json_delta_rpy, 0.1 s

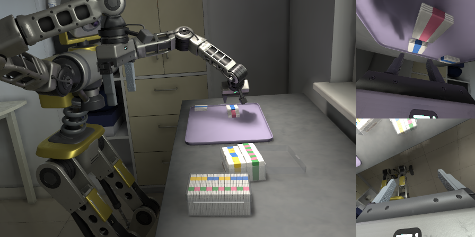R 316 -343 309, 0 0 -100, 0 -100 0, 110. L 495 414 63, -18 68 -71, -97 -26 0, 58. Base. Camera 664 -1103 518, -26 91 -33, 97 24 -8

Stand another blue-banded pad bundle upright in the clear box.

{"left": {"position": {"x": 0.4, "y": -0.2, "z": -9.3}}}
